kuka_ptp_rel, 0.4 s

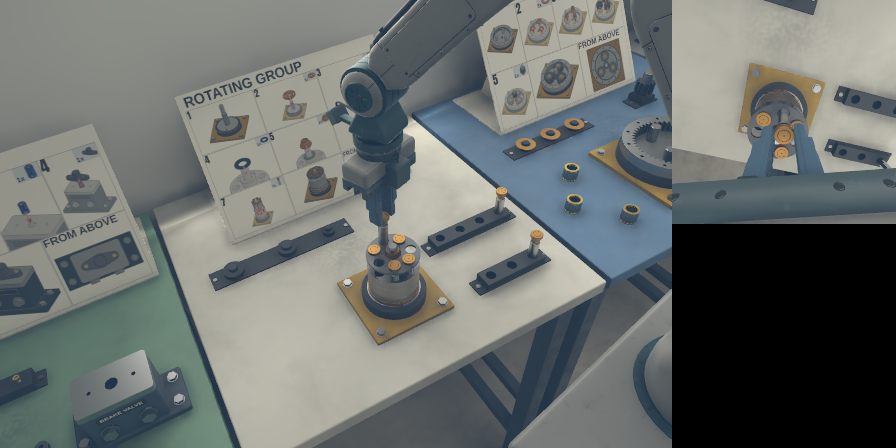R joints -4 28 9 110 -6 43 7, 525 88 178, -1 0 -100, 15 -99 0, 20. Torso joints 586. Camera 51 473 746, 61 -38 -69, -60 -79 -10

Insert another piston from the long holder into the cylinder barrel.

PTP_REL {A1 -0.59, A2 3.27, A3 -0.64, A4 0.83, A5 -0.71, A6 -4.08, A7 0.64}
GRIP(0.0)
